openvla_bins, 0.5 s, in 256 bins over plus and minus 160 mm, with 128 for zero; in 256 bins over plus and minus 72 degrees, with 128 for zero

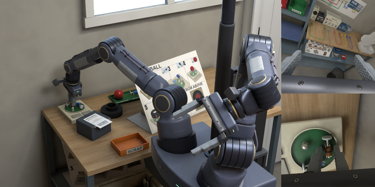R -344 42 2346, -12 78 62, -54 -57 62, 23. L 119 101 1216, -88 47 8, -35 -75 57, 110. Base. Camera 1172, 0 -89 -46

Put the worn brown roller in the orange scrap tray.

128 130 130 128 128 128 0 128 128 128 128 128 128 255 128 128 128
